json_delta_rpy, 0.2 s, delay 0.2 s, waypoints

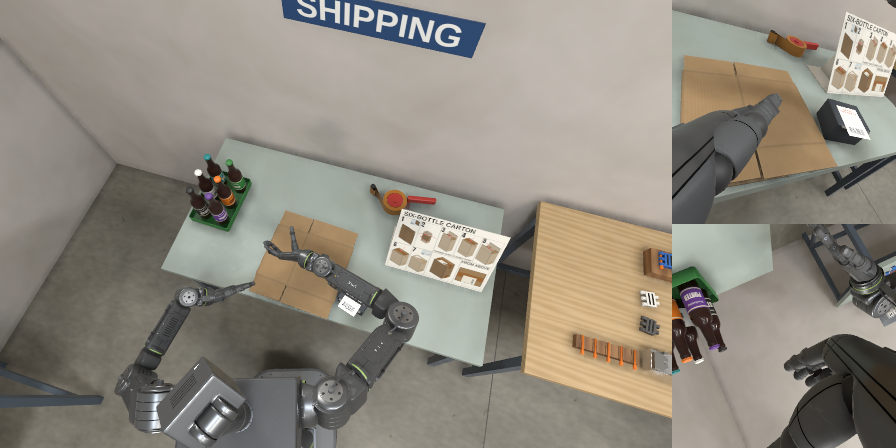R 593 -44 1129, 89 43 12, -34 83 -44, 81, tips 13 -10 103, 18 89 104, 3 90 105, -11 90 102, -24 88 86. L 401 103 959, -52 -71 -48, -86 44 27, 25, tips 46 -87 63, 22 -121 81, 3 -127 88, -15 -119 85, -33 -100 75. Base. Camera 87 -218 2370, 40 -1 -91, -3 -100 0

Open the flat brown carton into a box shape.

{"right": {"position": {"x": 7.9, "y": -14.6, "z": -34.4}, "rotation": {"roll": 13.4, "pitch": 20.6, "yaw": -12.1}, "thumb": {"thumb_x": -0.1, "thumb_y": 0.0, "thumb_z": 0.0}, "ring": {"ring_x": 0.0, "ring_y": -0.1, "ring_z": 0.0}}, "left": {"position": {"x": -17.9, "y": -58.0, "z": -19.6}, "rotation": {"roll": 8.7, "pitch": 2.5, "yaw": -7.8}, "grip": 0.31, "index": {"index_x": 0.0, "index_y": -1.0, "index_z": -0.7}, "middle": {"middle_x": 0.0, "middle_y": -2.5, "middle_z": -3.9}, "ring": {"ring_x": -0.7, "ring_y": -2.2, "ring_z": -3.2}, "little": {"little_x": -0.8, "little_y": -2.9, "little_z": -3.8}}}
